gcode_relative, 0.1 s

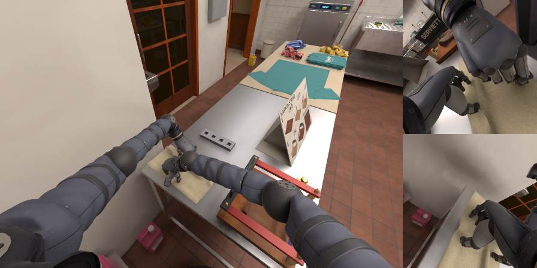R 480 246 15, 0 1 -100, 38 93 1, 36, tips 15 11 124, 15 81 126, 7 43 74, -10 40 66, -22 39 60. L 580 206 15, 0 -1 -100, 37 93 -2, 35, tips 14 -11 124, 15 -79 125, 6 -43 74, -10 -40 66, -22 -39 59. Base. Head 14 45. Camera 129 20 689, 69 17 -71, 24 -97 0

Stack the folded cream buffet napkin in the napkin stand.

T1 G91 G1 X0.0 Y0.0 Z0.0 A0.0 B0.0 C0.0 S30.5
T1 M100 (thumb) -0.1 1.5 0.0
T1 M100 (index) 0.0 -1.6 0.0
T2 G91 G1 X0.0 Y0.0 Z0.0 A0.0 B0.0 C0.0 S29.2
T2 M100 (thumb) 0.4 -1.3 0.0
T2 M100 (index) 0.0 1.4 0.0
